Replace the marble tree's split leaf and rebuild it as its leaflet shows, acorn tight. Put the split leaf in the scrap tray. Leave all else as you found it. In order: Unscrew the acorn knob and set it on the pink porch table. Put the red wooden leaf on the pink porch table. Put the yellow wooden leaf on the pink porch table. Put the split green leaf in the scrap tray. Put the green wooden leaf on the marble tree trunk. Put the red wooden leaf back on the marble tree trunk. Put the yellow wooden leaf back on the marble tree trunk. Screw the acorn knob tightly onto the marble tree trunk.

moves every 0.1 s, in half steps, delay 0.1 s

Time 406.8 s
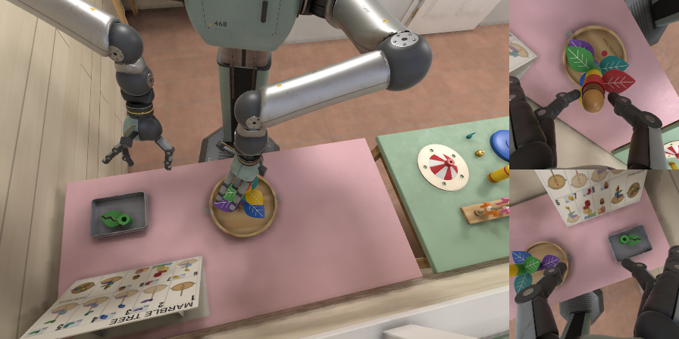C566 R441667323496586450400500507084t500448645i523603629m500550646r477599632e381575380 L509684322500600500548500588041t500530644i523397629m500472646r477397629e575586343

L501498502500478500500
hold
hold
L501498502498502501500m500501500
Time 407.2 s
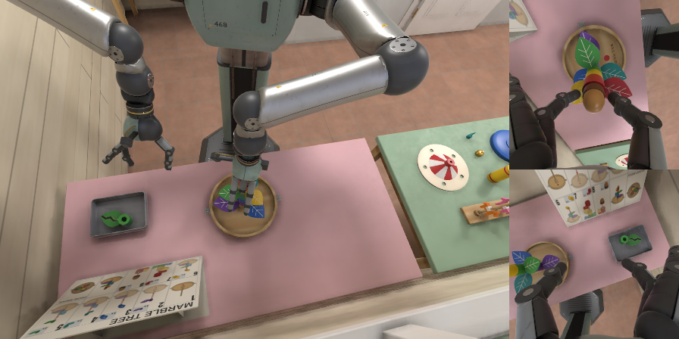C566 R441667323496586450400500507084t500448645i523603629m500550646r477599632e381575381 L508684322501600500520500598041t500530644i523397629m500472646r477397629e575588343

L501498502498504501500t500496500m500505500
L501498502500506500500t500492500m500508500
L500498503500512500500t500489500m500511500
L500500503500550500500t500490500m500501500e494486502
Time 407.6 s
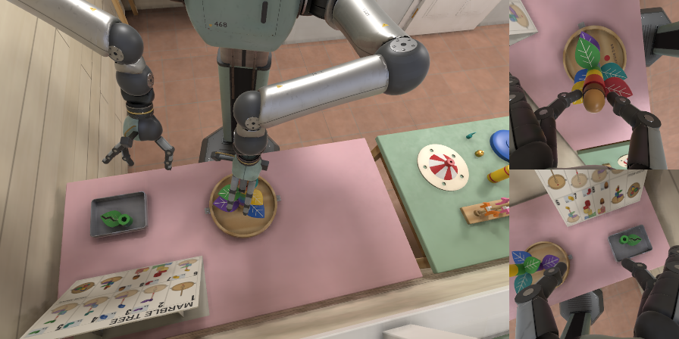C566 R441667323496586450400500507084t500448645i523603629m500550646r477599632e381575381 L508684322500600500522500597034t500528644i523397629m500475646r477397629e575588343

L501500504500590500500t500495498i500501501m500511496r500501501
L501498502499608498500t500485494i500504504m500528488r500504503
L501500502498610501500t500476488i500506505m500542477r500507506e491478505
L501498502498612501500t500475488i500507506m500541477r500506505
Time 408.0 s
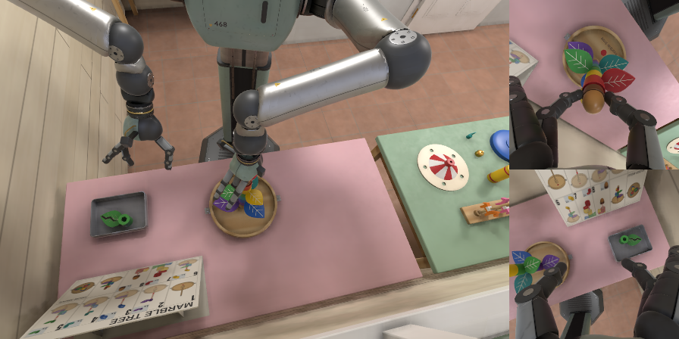C566 R441667323496586450400500507084t500448645i523603629m500550646r477599632e381575380 L508684322501600500578500562028t500524644i523399631m500478646r477400632e573583344

L502498503497612500500t500472487i500506505m500542476r500506505
L501498502499612498500i500506505r500506505e485474507
L500498503499612498500t500473488i500506505r500506504
L500498503497612500500
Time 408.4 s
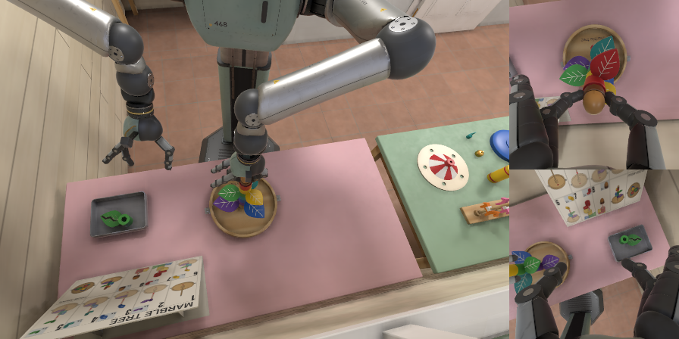C566 R441667323496586450400500507084t500448645i523603629m500550646r477599632e381575380 L508684322500600500599500483027t500523644i523407637m500479646r477407637e571577345

L500498503498612501500i500503502r500504502e486474508
L500498503500612500500i500501501r500505503
L500498503499610498500r500506503
L500498503497614500500r500506503
